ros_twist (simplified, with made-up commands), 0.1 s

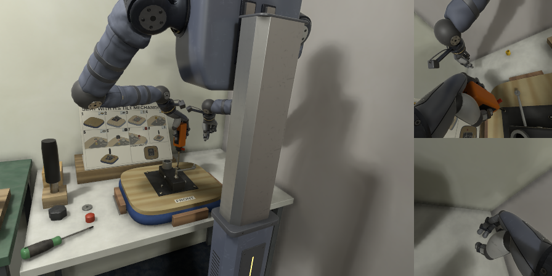R 577 -245 152, 0 0 -100, 81 -58 0, 16, tips 15 31 124, 24 63 125, 6 62 125, -10 40 66, -21 40 59. L 428 -30 223, -3 -1 -100, -40 92 0, 36, tips 16 -21 124, 22 -72 125, 4 -71 125, -12 -68 121, -28 -68 109. Base. Camera -580 408 589, 82 -47 -31, -47 -88 8

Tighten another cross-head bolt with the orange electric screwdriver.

right_twist: {linear: {x: 0.000, y: 0.000, z: 0.000}, angular: {x: 0.00, y: 0.00, z: 0.00}}
right_gripper: {position: 0.016}
right_thumb: {thumb_x: 0.000, thumb_y: 0.000, thumb_z: 0.000}
right_index: {index_x: 0.000, index_y: 0.000, index_z: 0.000}
right_middle: {middle_x: 0.000, middle_y: 0.000, middle_z: 0.000}
right_ring: {ring_x: 0.000, ring_y: 0.000, ring_z: 0.000}
right_little: {little_x: 0.000, little_y: 0.000, little_z: 0.000}
left_twist: {linear: {x: 0.000, y: 0.000, z: 0.000}, angular: {x: 0.00, y: 0.00, z: 0.00}}
left_gripper: {position: 0.021}
left_thumb: {thumb_x: 0.000, thumb_y: 0.000, thumb_z: 0.000}
left_index: {index_x: 0.000, index_y: 0.000, index_z: 0.000}
left_middle: {middle_x: 0.000, middle_y: 0.000, middle_z: 0.000}
left_ring: {ring_x: 0.000, ring_y: 0.000, ring_z: 0.000}
left_little: {little_x: 0.000, little_y: 0.000, little_z: 0.000}
cmd_vel: {linear: {x: 0.000, y: 0.000}, angular: {z: 0.00}}
